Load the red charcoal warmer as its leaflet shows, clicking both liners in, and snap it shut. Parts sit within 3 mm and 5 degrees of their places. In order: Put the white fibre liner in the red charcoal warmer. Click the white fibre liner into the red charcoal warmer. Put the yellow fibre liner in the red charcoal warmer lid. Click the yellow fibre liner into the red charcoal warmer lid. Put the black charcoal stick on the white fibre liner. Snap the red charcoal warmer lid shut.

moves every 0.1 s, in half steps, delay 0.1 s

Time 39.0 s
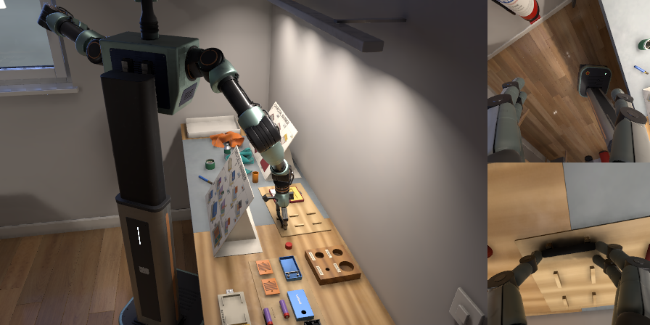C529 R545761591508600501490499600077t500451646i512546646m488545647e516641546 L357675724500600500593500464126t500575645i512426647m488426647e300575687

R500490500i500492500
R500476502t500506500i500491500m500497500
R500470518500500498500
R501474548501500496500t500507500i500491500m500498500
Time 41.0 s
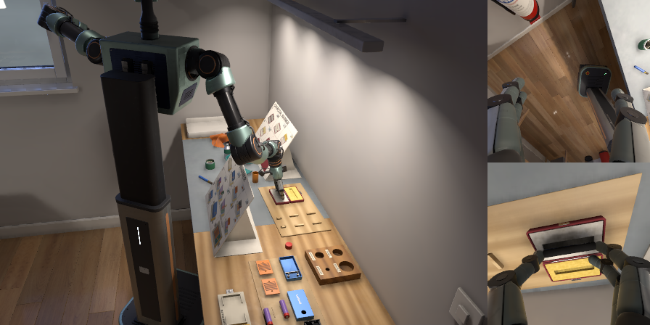C529 R546757640522597504490498600071t500454646i512546647m488539647e504668571 L357675724500600500593500464126t500575645i512426647m488426647e300575687

R499504498498500508500
R501508496498500516500
R502506499499500512500
R500506498
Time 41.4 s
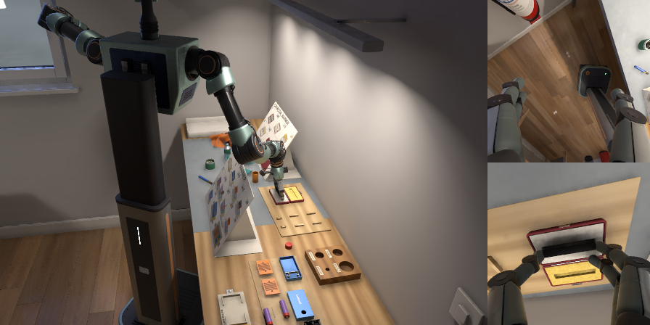C529 R546758640515599503491498600071t500454646i512546647m488539647e505668572 L357675724500600500593500464126t500575645i512426647m488426647e300575687

hold
hold
hold
hold
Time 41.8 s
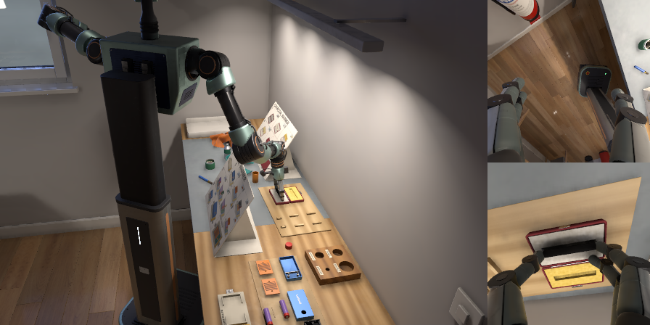C529 R546759640515599503491498600071t500454646i512546647m488539647e506668572 L357675724500600500593500464126t500575645i512426647m488426647e300575687

Rt500504500i500494500
Rt500501500i500498500
Rt500499500i500501500m500501500
Rt500498500i500502500m500503500
Rt500497500i500504500m500504500
Rt500496500i500505500m500505500
Rt500496500i500505500m500509500
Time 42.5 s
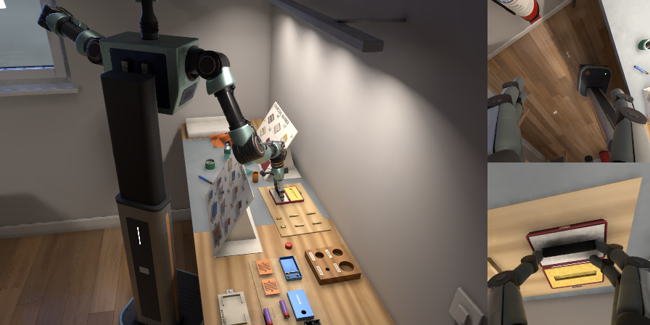C529 R546759640515599503490498600076t500451646i512549647m488541647e506668572 L357675724500600500593500464126t500575645i512426647m488426647e300575687

Rt500498500i500505500m500508500
hold
Ri500501500
R500498498i500498500
